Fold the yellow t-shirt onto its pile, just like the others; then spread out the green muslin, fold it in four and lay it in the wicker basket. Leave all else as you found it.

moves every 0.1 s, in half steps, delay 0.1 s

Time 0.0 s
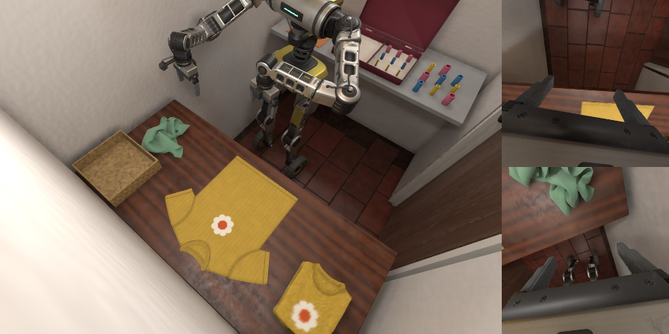C560 R442704469500600500434500575110e463676533 L521704439500600500566500425110e585655406

hold
B500500503
B500500510
B500500520
R501500498 B500500531
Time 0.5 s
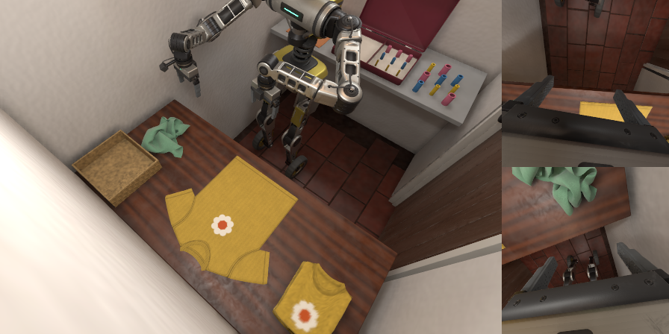C560 R443704467500600500432500573110e463676532 L523704438500600500568500427110e587655406

B500500541
L503500499 B500500549
B500500557
R501500498 B500500564
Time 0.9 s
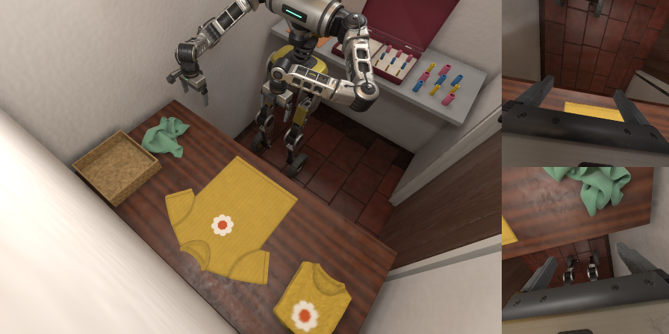C560 R452704451500600500423500564110e463676519 L536704433500600500577500436110e601655409

B500500570
B500500574
R502498501 B500500578
B500500580
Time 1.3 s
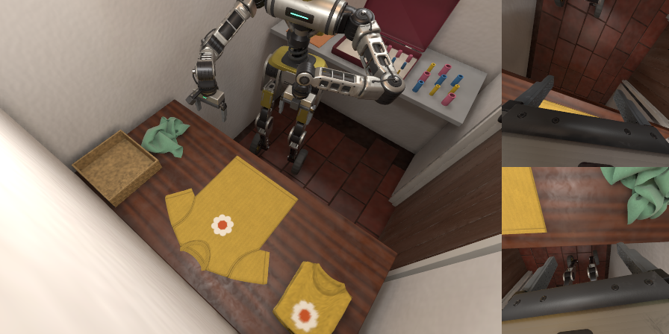C560 R472704427500600500411500546110e467676498 L557704428500600500589500454110e625655418

B500500580
B500500579
R500500500 B500500577
B500500574
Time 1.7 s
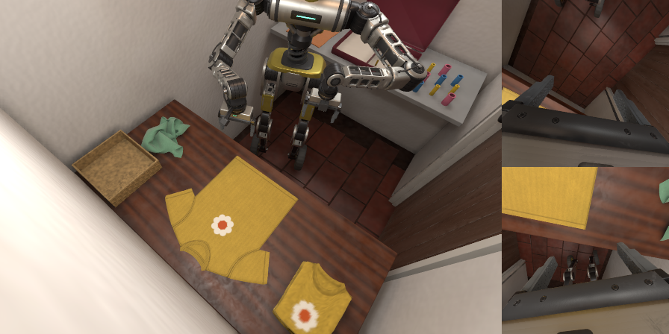C560 R499704407500600500403500523110e478676474 L581704428500600500597500477110e650655435

B500500569
B500500564
L500500500 B500500557
B500500548
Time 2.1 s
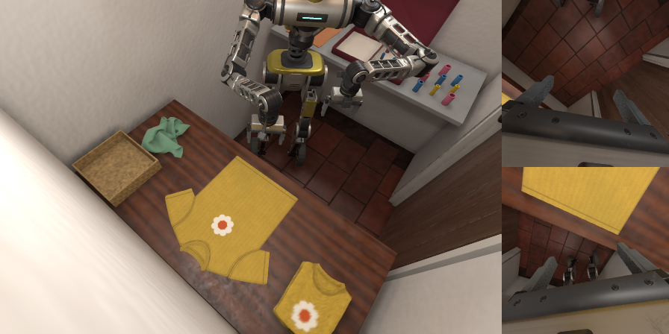C560 R522704397500600500400500505110e491676456 L599704432500600500600500495110e668655454

R498500499 B500500539
L498500499 B500500530
R497500501 B500500520
R497500501 B500500509
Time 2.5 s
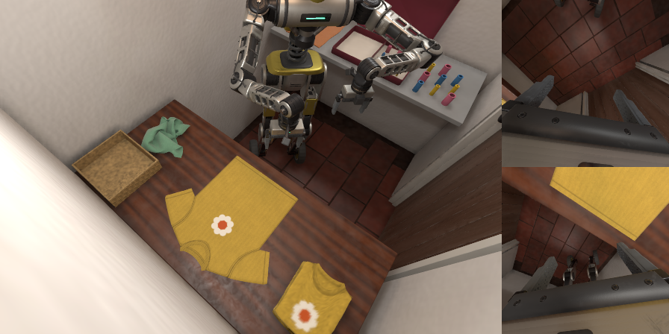C560 R540704392500600500400500492110e501676447 L611704437500600500600500508110e676655467

L498500499 B504500502
B513500500
R499502497 B524500499
B535500499
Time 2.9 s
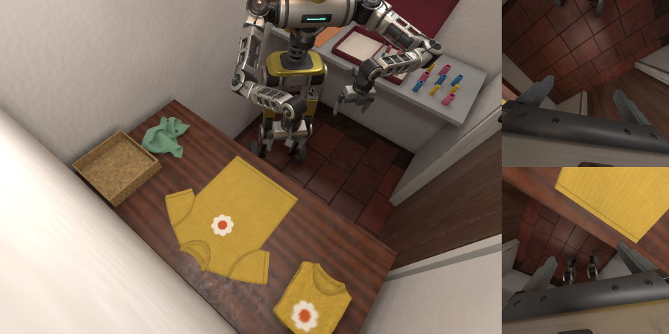C560 R541704390500600499400500491110e502676444 L612704436500600500600500509110e677655466

B546500499
B554500500
B560500500
B563500499
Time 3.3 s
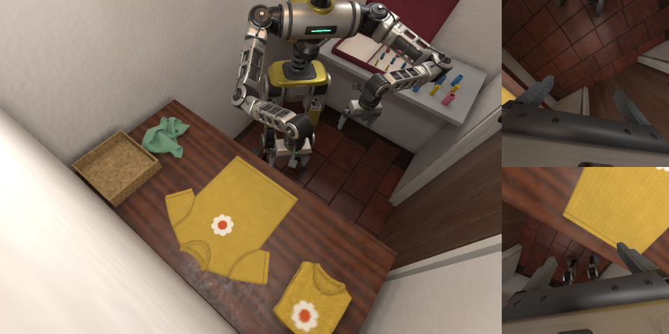C560 R542704368500600500400500491110e503676426 L614704413500600500600500508110e678655447

B565500499
B566500499
B564500499
B559500499
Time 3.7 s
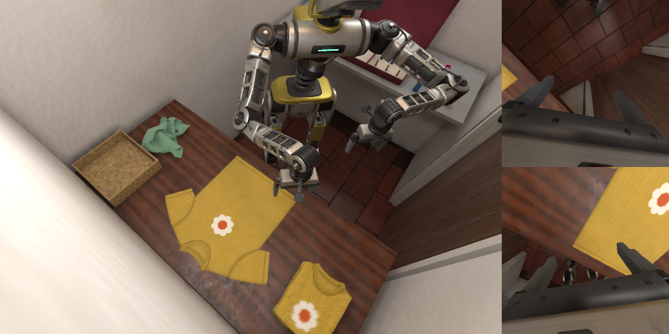C560 R544704343500600500400500492110e505676398 L616704388500600500600500508110e681655419

B552500499
B544500499
B535500499
B525500499
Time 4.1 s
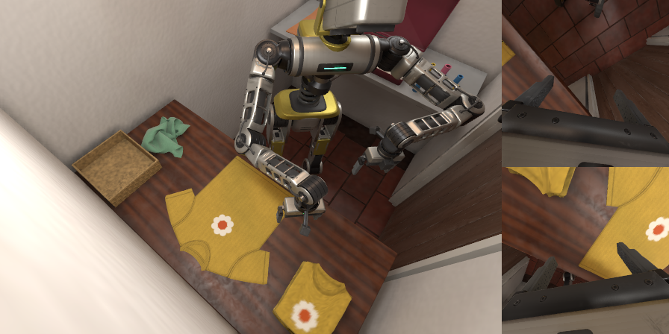C560 R546704317500600500400500492110e507676375 L618704363500600500600500508110e682655396

B513500500
B504500498
B502500490
B506500478
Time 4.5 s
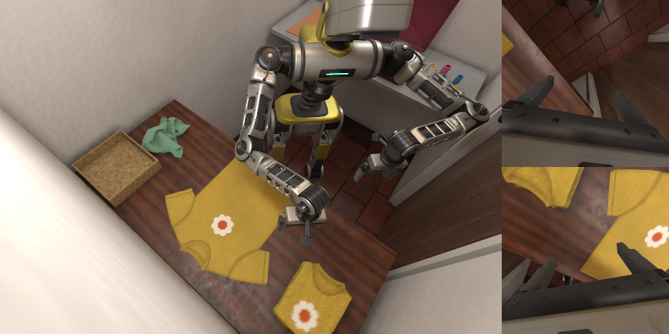C560 R545704313500600500400500493110e507676368 L617704358500600500600500507110e683655388

R496502498 B511499466
L497500497 B514499455
B517499446
B519499438
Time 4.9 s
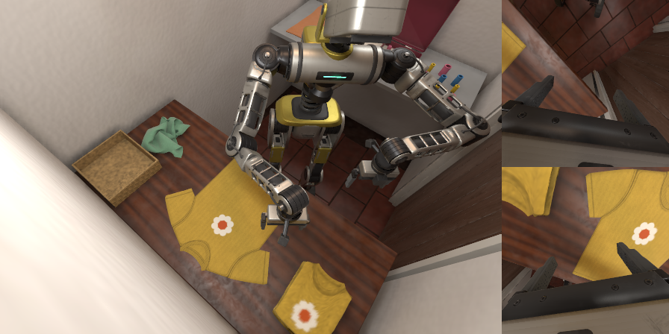C560 R530704312500600500400500504110e500676371 L607704349500600500600500496110e676655374

B521499431
R498502499 B522499426
B523499423
B524498422
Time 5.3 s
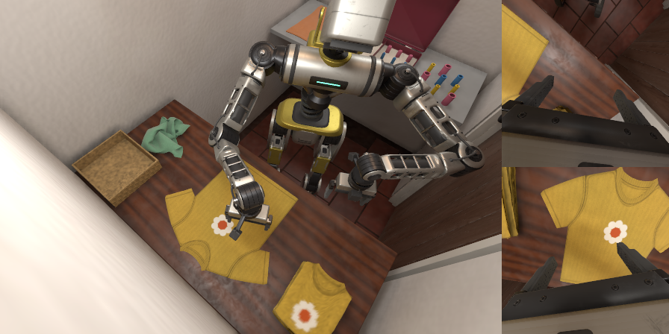C560 R502704316500600500403500525110e485676379 L584704335500600500597500475110e659655347

R499500502 B524498423
B523498426
B521499430
B519499435
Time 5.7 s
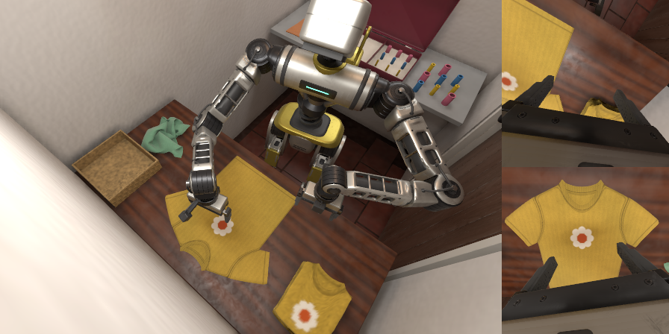C560 R472704326500600500411500546110e471676392 L557704326500600500589500454110e632655320

B517499442
R501500498 B515499452
B511500462
B508500473
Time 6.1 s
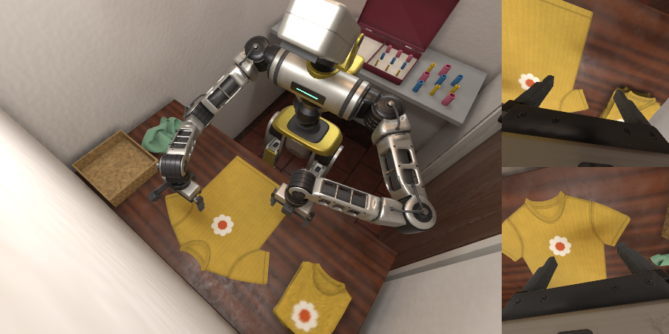C560 R455704336500600500419500559110e462676403 L539704323500600500581500441110e608655304

R503498499 B505500484
L503500499
R503500499
L502500501
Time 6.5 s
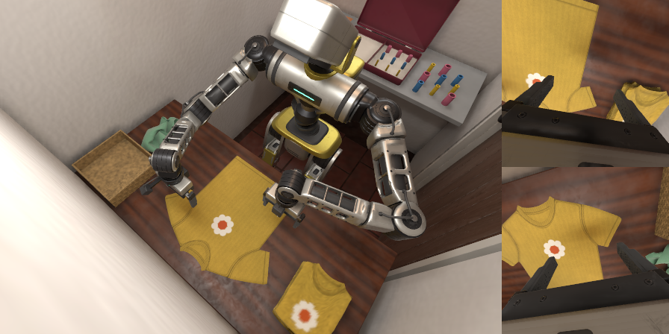C560 R449704340500600500423500563110e460676407 L533704323500600500577500437110e601655300

hold
hold
hold
hold
L502496479492488503500
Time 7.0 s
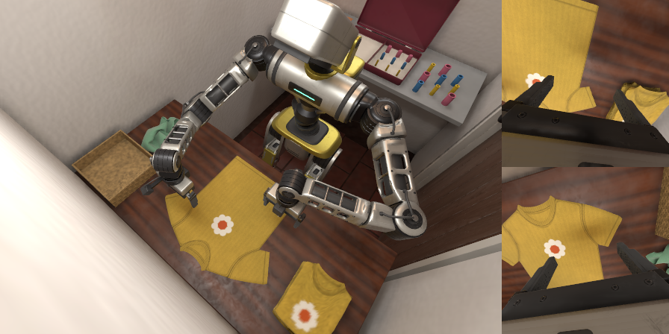C560 R450704340500600500423500563110e460676407 L533704323500600500577500437110e601655300

L504492456485478504500
L506490446481474505500
L507490449481472505500
L507488449482472506500
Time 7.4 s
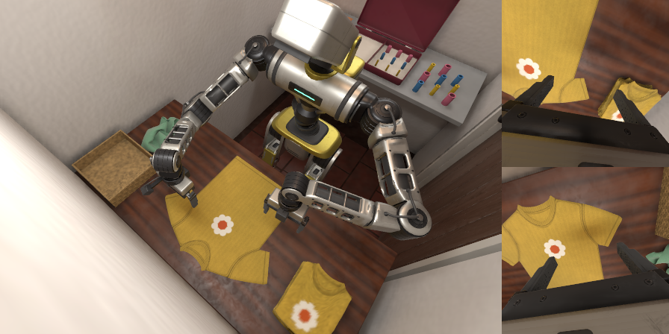C560 R450704340500600500423500563110e460676407 L534703316498600491585497447110e603653300

L505488448482474506500
L505490448481474505500
L507490449481474505500
L509490449481472505500
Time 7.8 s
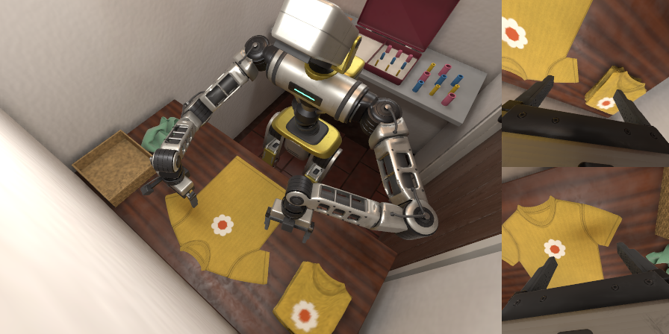C560 R450704340500600500423500563110e460676407 L535700304497597477594494466110e606652300

L509488449481472505500
L507488449482474506500
L507490449482474506500
L509490449481474505500
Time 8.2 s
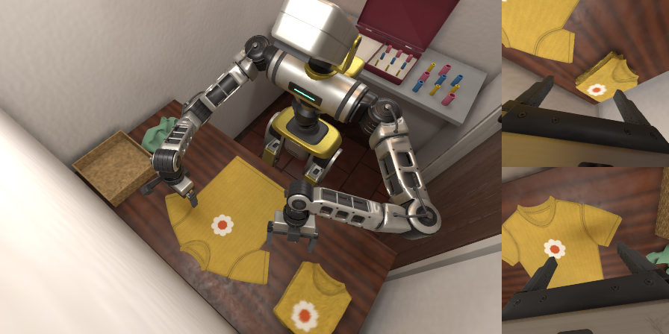C560 R450704340500600500423500563110e460676407 L536698293500593463599495487110e607651300

L507488453483476504500
L504492471490484502500
hold
hold
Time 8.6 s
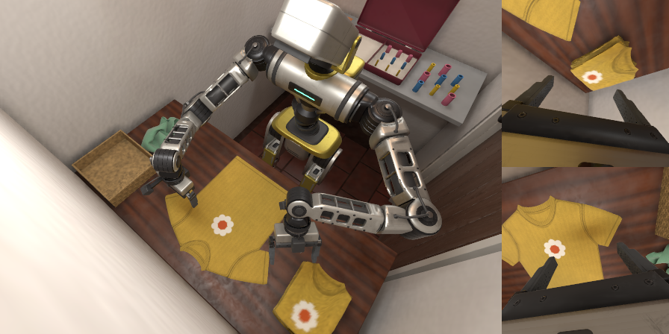C560 R450704340500600500423500563110e460676407 L538696284504588454600497504110e607650300

hold
L500500500
hold
R500508500e500508500 L500508500e502508501
R500524500e500524500 L500524500e502522501
R500540500e500538500 L500540500e502536501
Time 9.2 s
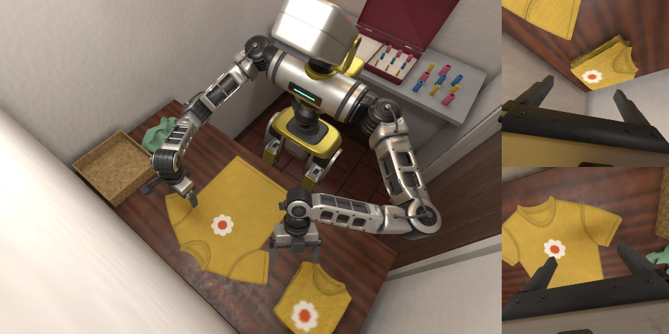C560 R450704340500600500423500563110e460677407 L538696284504588453600497505110e607651300

R500550500e502546501 L500548500e502544501
R500550500e501546503 L500550500e502546501
R500546500e499544502 L500548500e500544500
R500544500e500544500 L500546500e500544500
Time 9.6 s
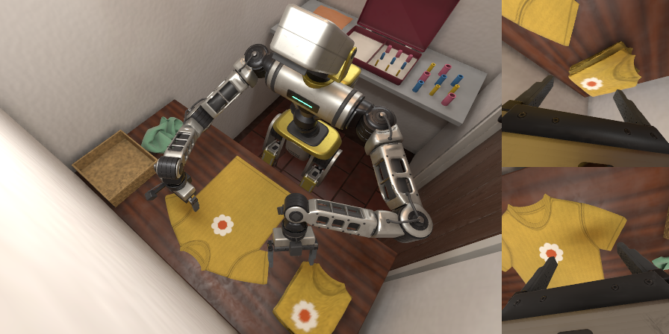C560 R450714340500600500423500563110e460686407 L538705284504588453600497505110e607660300

R500542500e500542500 L500542500e500542500
R500540500e500540500 L500538500e500540500
R500538500e500540500 L500538500e500540500
R500534500e499538497 L500534500e500538500
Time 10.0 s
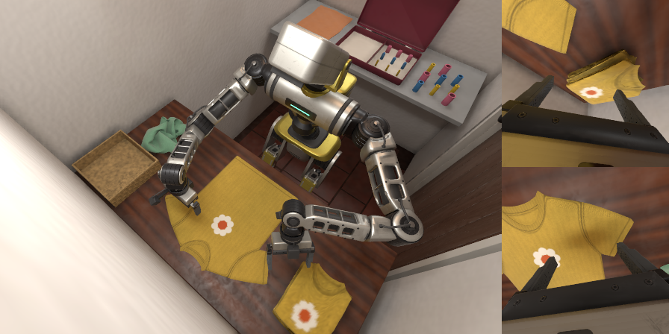C560 R450724340500600500423500563110e460695407 L538716284504588453600497505110e607669300

R500524500e499530497 L500524500e500532500
Re499514497
hold
hold
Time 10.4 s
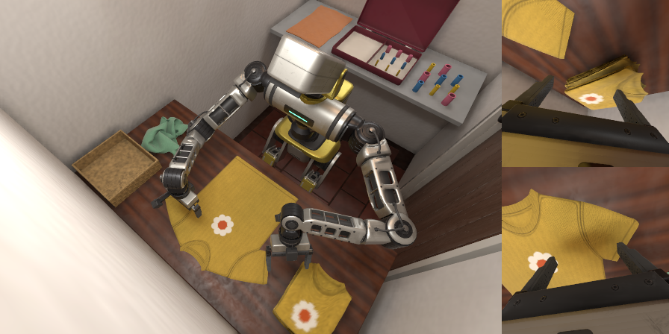C560 R450729340500600500423500563110e460701407 L538721284504588453600497505110e607675300

hold
hold
R499502493497500503494 L488504538507508499494
R496502485494500504488e495494502 L479508576515516496487
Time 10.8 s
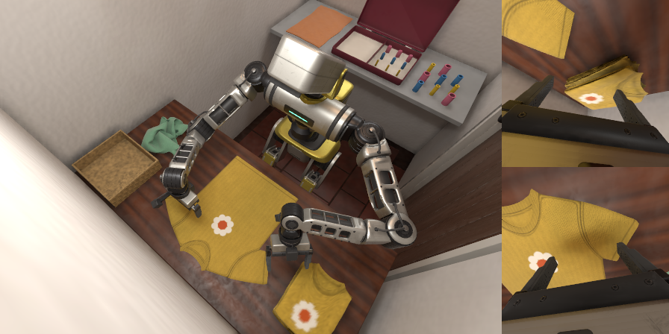C560 R450729340500600499423500563108e460701407 L538721285504589454600497504110e607675300

R494504482493500506500e493490501 L474510591520518493500
R492502483493500506494e493492501 L473512589523518492481
R494502482493500506500e497496501 L475510589523518492500e457488499
R494504482493500506494 L475510589522518494474e456486501
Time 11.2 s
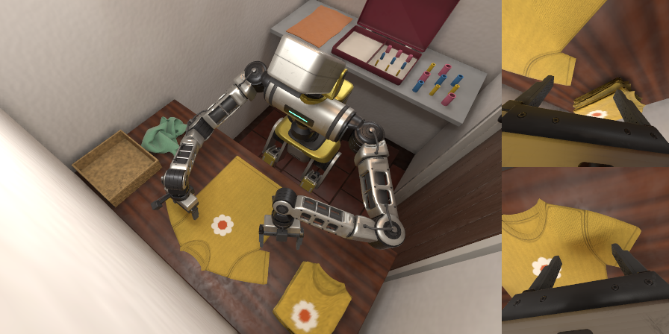C560 R449730337496600495423500563092e459700407 L532723304503594467599493489109e600677300

R497504481493500506500 L475508589520518493500e453500504
R495504481491500507494 L474510591522518494494e449504507
R494502482491500507500 L475508589522518494500e449500508
R494502484493500506494 L475508589520518493494
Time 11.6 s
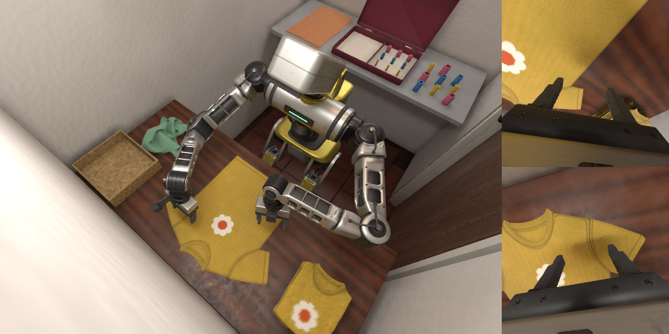C560 R447730332491599489423500563080e459700406 L527725324504598482596491475078e590675300

R494504482493500506500 L475510589520518493500
R494504482493500506494 L475508589522518494493
R494502482493500506500 L478508588522518494500
R494502484493502506494 L478508588522518494494
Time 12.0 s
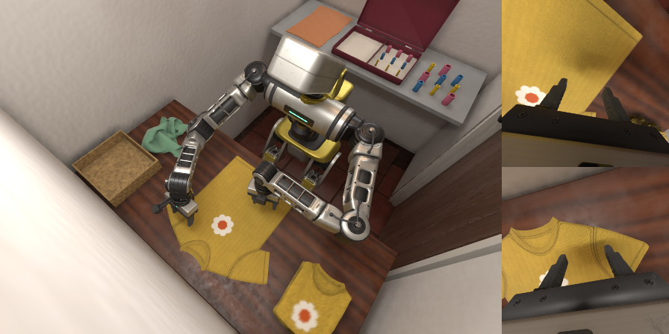C560 R446731329487598484423500563068e460700406 L522727341507600494592491462065e578678304

R494502482493500506500 L475508589522518494500
R496504483493500506494 L475506589522518494493
R494502482491500507500 L475506589522518494500
R494502482491500505494 L478508588520518493494
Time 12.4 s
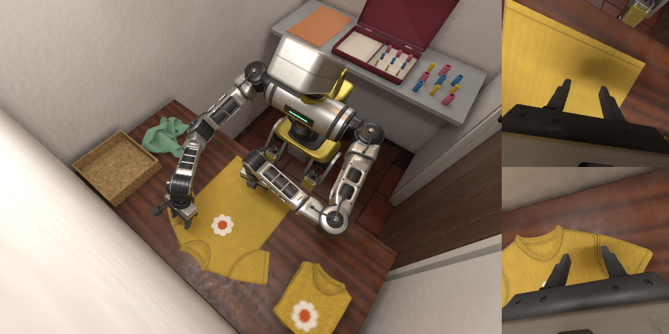C560 R445732325482596479423500564056e461700405 L516728362513599511585495447052e565682310

R494502484493500506500 L478506588519518495500
R494506482493500506500 L478510586519516495500
R495520481 L479526576514510497500
R494534478499500502496 L481544566
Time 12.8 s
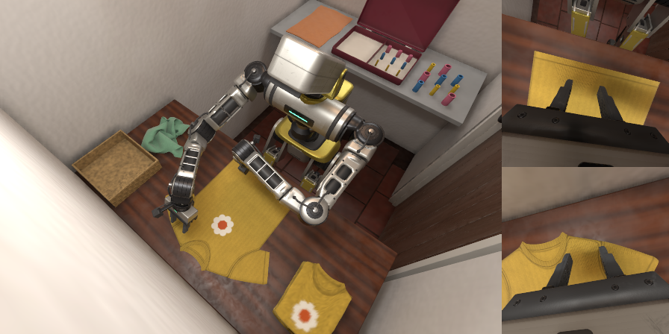C560 R444733321479594474423500564050e461701405 L511730381519595523577499437046e554687319

R495542476 L481554559
R497540477 L483552556
R497524486 L490530535
L497510512
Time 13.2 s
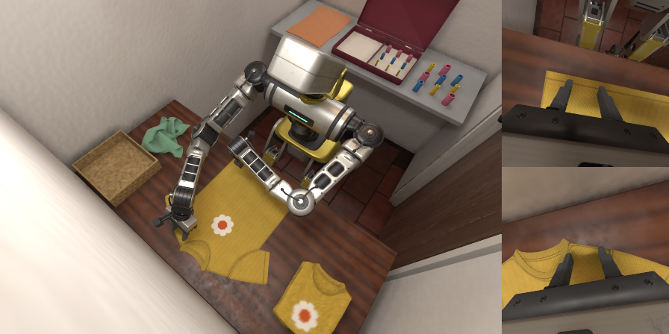C560 R443741317478594474423500564046e464702402 L508741394520595524577500436046e547692328

hold
hold
R501506503 L499506497
R503512503 L499510497
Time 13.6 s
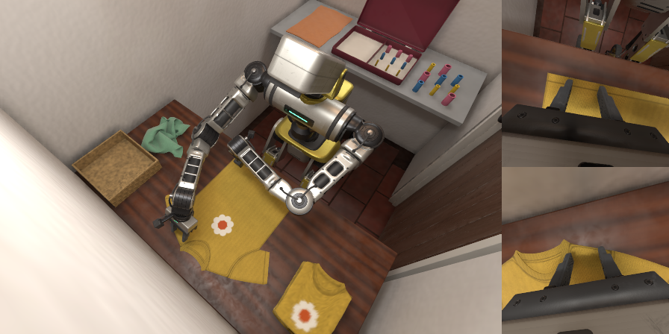C560 R443741316478594474423500564046e465702401 L507741394519595524577500436046e547693329

R503514503 L499514497
R503514503 L499514497
R503514503 L497514497
R503514503 L497512497
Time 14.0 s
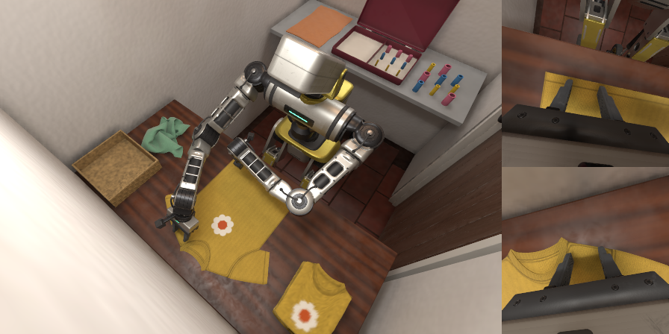C560 R444744317478594474423500564046e465703402 L507744394519595524577500436046e547694329

R501508503 L499508497
hold
hold
R500506500 L498504499
R500508500 L498506499
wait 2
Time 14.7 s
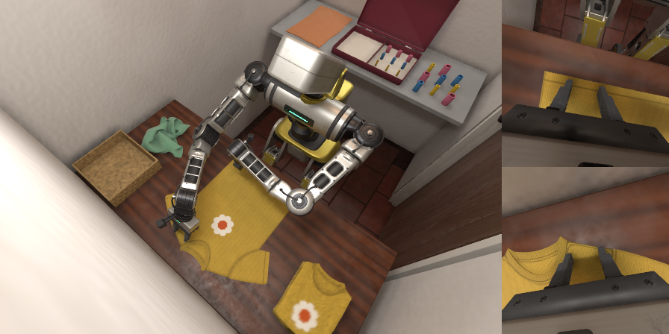C560 R444745317478594473423500564046e465704403 L507746393519595524577500436046e547695329

R500506500501500498493 L500506500500500500493
R500506500500500500490 L500506500500500500490
R500506500500500500490 L500506500500500500490
hold
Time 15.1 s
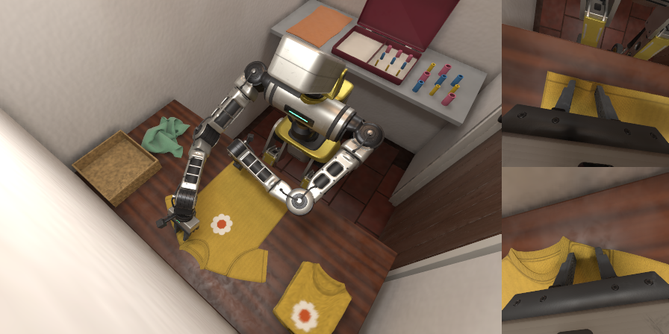C560 R444745317478594473423500564036e465704403 L507746393519595524577500436036e547695330

R499506502
R499506502503500499493 L501506498500500500493
hold
hold
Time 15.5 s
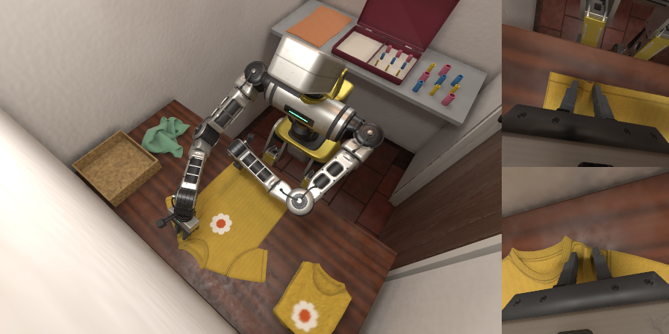C560 R444745317478594473423500564027e465704403 L507746393519595524577500436027e547695329

hold
R500506500500500500495 L500506500498500499495
hold
hold
hold
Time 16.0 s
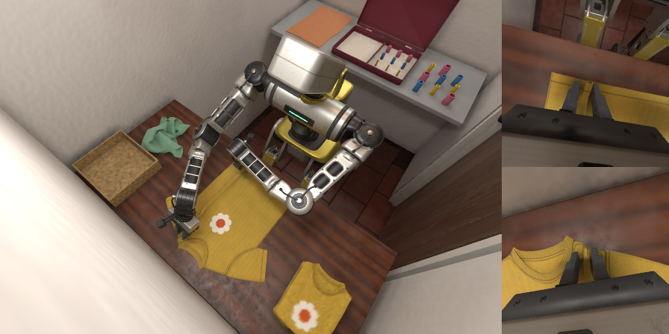C560 R444745317478594473423500564022e465704403 L507746393519595523577500436023e547695330

R499506502500500500494 L500506500500500500494
hold
hold
hold
R499506502503500499494 L501506498500500500494
